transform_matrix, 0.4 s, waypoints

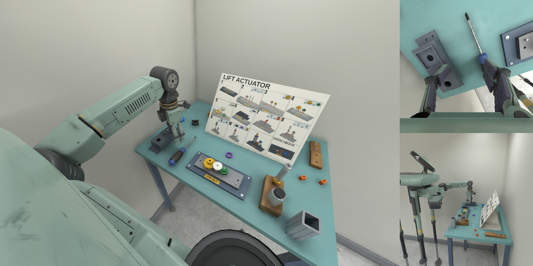R 526 369 78, 0 -1 -100, -39 -92 1, 74. Base. Camera 226 45 486, 62 39 -68, 54 -84 0
matrix: 0.921 -0.389 -0.001 0.526 -0.389 -0.921 -0.009 0.369 0.002 0.009 -1.000 0.078; gripper: 0.074
base: 0.000 0.000 0.000

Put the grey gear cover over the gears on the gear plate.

matrix: 0.999 -0.037 0.008 0.533 -0.037 -0.999 -0.003 0.438 0.008 0.002 -1.000 0.077
